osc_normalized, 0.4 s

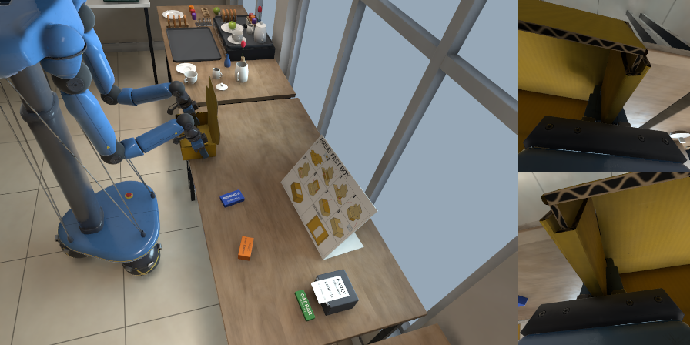R 516 -121 804, 37 1 -93, 1 100 1, 13. L 512 119 812, 37 0 -93, 1 100 0, 14. Base. Camera 330 -1303 1971, 25 63 -73, 96 -28 9

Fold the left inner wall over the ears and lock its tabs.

[0.000, 0.000, 0.000, 0.000, 0.000, 0.000, 0.91, -0.001, 0.004, -0.108, 0.004, 0.000, -0.001, 0.77, 0.000, 0.000, 0.000]
